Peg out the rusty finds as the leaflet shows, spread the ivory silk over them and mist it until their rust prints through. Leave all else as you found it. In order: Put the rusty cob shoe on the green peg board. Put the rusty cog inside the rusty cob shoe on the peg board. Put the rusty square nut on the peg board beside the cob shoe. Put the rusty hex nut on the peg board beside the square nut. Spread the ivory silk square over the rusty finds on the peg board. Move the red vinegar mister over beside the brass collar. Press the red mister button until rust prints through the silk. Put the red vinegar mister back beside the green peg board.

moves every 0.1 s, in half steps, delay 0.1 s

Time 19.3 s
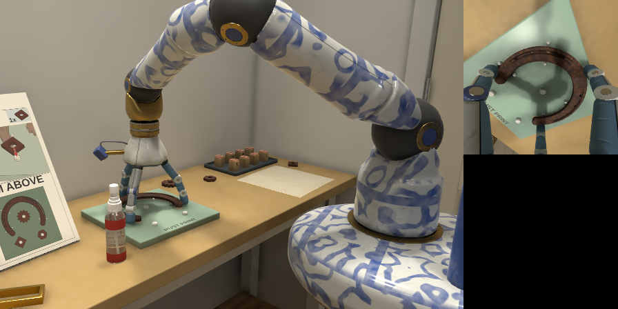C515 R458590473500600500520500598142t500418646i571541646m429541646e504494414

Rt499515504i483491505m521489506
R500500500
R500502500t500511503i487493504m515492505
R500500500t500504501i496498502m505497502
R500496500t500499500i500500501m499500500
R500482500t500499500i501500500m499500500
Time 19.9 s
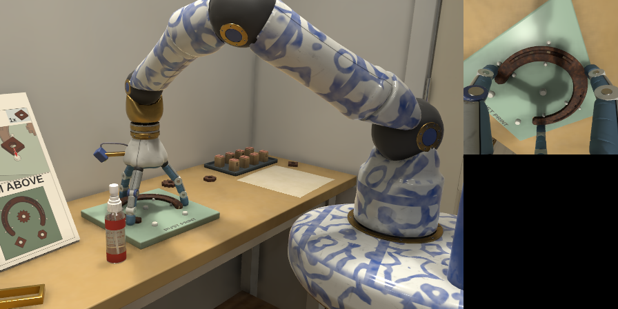C515 R458590472500600500521500598142t500417646i573542646m428542646e504494415

R500466500t500498499i501500499m498501499
R500460500t500496498i503502498m497502498
R500462500t500495497i504503497m496502497
R500478500
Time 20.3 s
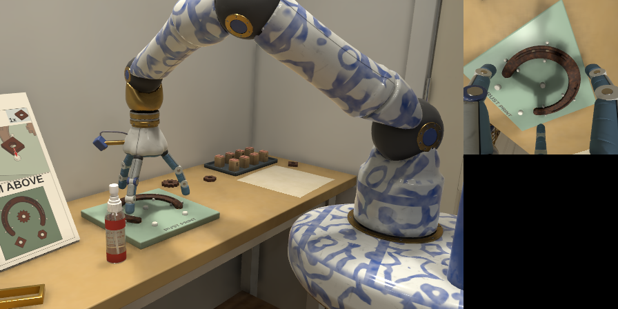C515 R458582472500600500520500598142t500414644i575543644m425543644e507490414

hold
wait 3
Rt500501501i499499501m501500501
Rt500503502i498498502m503498502
R500498500t500505503i496497503m504497503
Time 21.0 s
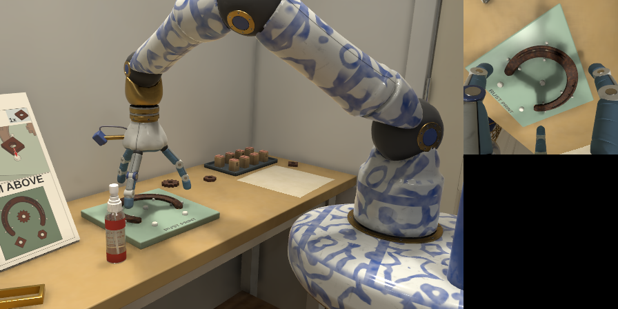C515 R458582472500600500520500598142t500413644i576544644m424544643e507490414

Rt500505503i495497503m504497503
Rm503498502
hold
hold
hold
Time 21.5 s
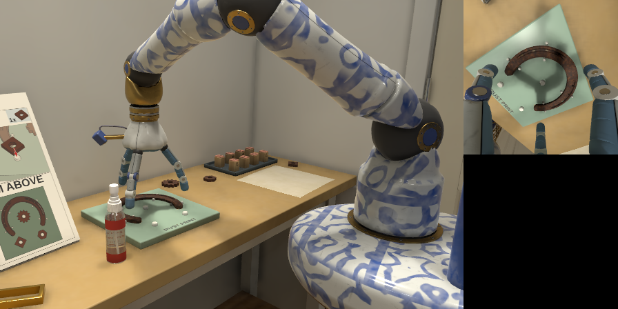C515 R458581472500600500520500598142t500418647i571541647m428541646e507490414

R502500504504496508500t500503500i497499500m503498500
R503500510508492516500t500509500i492496500m508496500e516482489
R505498516508488522500t500511500i490494500m511494500e521474493
R504496524512486524500t500510500i490494500m510494500
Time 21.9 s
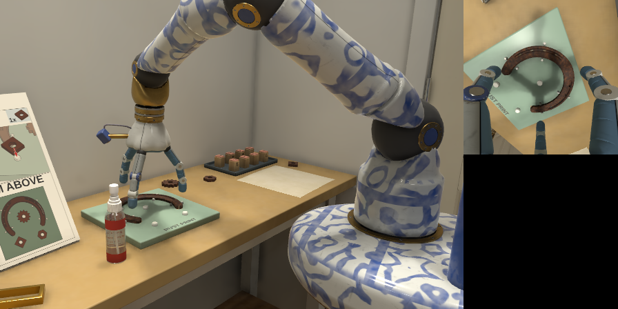C515 R458581475489599504515498599131t500426647i563537647m436537647e510486413

R507496531514486524500t500508500i491494500m510494500
R508498532516486522500t500506500i490495500m510494500
R505498532516486522500t500505499i490495500m511494500
R505498532516486518500t500506499i490495500m510494500
